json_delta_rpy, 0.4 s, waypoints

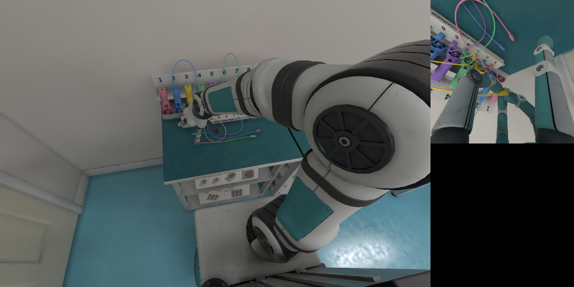R 525 181 191, 52 21 -83, 11 95 30, 10, tips 0 -13 132, 94 -30 144, 5 10 131, -8 12 133, -98 -32 141. Base. Head -10 56. Camera 11 175 756, 55 -10 -83, -17 -99 0

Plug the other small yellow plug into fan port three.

{"arm": {"position": {"x": -31.6, "y": -1.2, "z": -20.1}, "rotation": {"roll": 6.5, "pitch": 17.8, "yaw": -27.2}, "grip": 0.00, "thumb": {"thumb_x": 0.0, "thumb_y": 9.8, "thumb_z": -7.1}, "index": {"index_x": 4.7, "index_y": -1.6, "index_z": -3.5}, "middle": {"middle_x": -2.5, "middle_y": -7.0, "middle_z": -4.4}, "ring": {"ring_x": 6.3, "ring_y": -8.4, "ring_z": -8.0}, "little": {"little_x": -2.5, "little_y": -0.5, "little_z": -1.4}}}
